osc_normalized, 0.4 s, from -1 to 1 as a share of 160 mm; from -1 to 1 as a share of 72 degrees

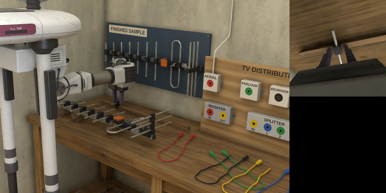R 817 249 44, 0 0 -100, 6 -100 0, 40. Base. Camera -581 -1287 665, 70 66 -27, 69 -72 3

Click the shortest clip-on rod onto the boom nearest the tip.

[0.001, 0.001, -0.018, 0.000, 0.000, 0.000, 1.00, 0.000, 0.000, 0.000]
